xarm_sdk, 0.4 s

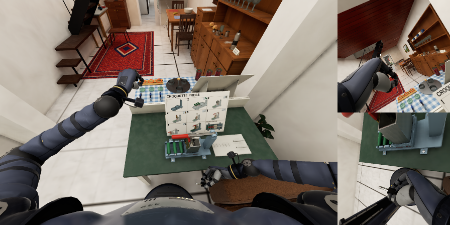R 191 -180 871, -62 73 -28, 64 26 -72, 6, tips 16 32 124, 16 60 125, 7 45 63, -10 44 55, -22 42 50. L 574 119 1202, 71 -27 -65, -66 6 -75, 0, tips 14 -38 123, 19 -49 125, 7 -44 68, -10 -41 61, -21 -40 55. Base. Head -1 52. Camera 126 -1 1524, 62 -1 -78, -2 -100 0
right.set_servo_cartesian([191.1, -179.6, 870.7, -111.5, -39.4, 54.0])
right.set_gripper_position(50)
right.move_thumb(16.4, 32.0, 124.4)
right.move_index(16.2, 60.4, 125.1)
right.move_middle(6.7, 45.1, 62.7)
right.move_ring(-10.0, 43.6, 55.3)
right.move_little(-22.0, 41.9, 50.4)
left.set_servo_cartesian([574.0, 119.3, 1201.9, -131.2, -7.9, -104.3])
left.set_gripper_position(0)
left.move_thumb(13.9, -38.4, 123.4)
left.move_index(18.9, -49.2, 125.0)
left.move_middle(6.6, -43.9, 68.2)
left.move_ring(-9.7, -41.5, 60.6)
left.move_little(-21.4, -40.0, 54.9)
base.move(0.0, 0.0, 0.0)
head.move(-1.0, 51.6)

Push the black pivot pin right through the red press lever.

right.set_servo_cartesian([223.3, -201.5, 909.8, -109.2, -31.4, 33.4])
right.set_gripper_position(0)
right.move_thumb(18.2, 46.1, 120.3)
right.move_index(18.0, 47.3, 120.8)
right.move_middle(6.7, 45.2, 62.8)
right.move_ring(-10.1, 43.9, 54.9)
right.move_little(-21.4, 41.3, 51.1)
left.set_servo_cartesian([573.8, 119.3, 1202.1, -131.2, -7.9, -104.3])
left.move_thumb(13.9, -41.4, 122.2)
left.move_index(18.9, -50.1, 125.0)
left.move_middle(6.6, -43.9, 68.1)
left.move_ring(-9.8, -41.6, 60.4)
left.move_little(-21.4, -39.8, 55.1)
base.move(0.1, -0.1, 0.0)
